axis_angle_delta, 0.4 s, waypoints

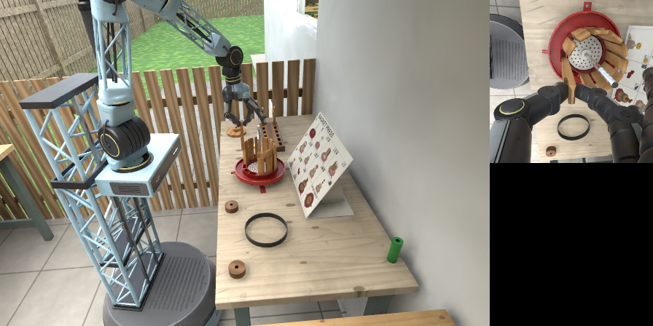R 450 263 286, 10 2 -99, 98 17 10, 3, tips 0 -14 176, 30 100 175, 0 12 178, -30 94 176. Base. Camera 641 -891 829, -14 83 -54, 99 12 -6

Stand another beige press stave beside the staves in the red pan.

position: 0.0 0.0 -8.3; rotation: 0.94 -0.15 0.31 0.2; gripper: 0.0; thumb: 0.0 1.3 -0.6; index: 0.0 0.0 0.0; middle: 0.0 -2.2 -1.0
base: 0.0 0.0 0.0
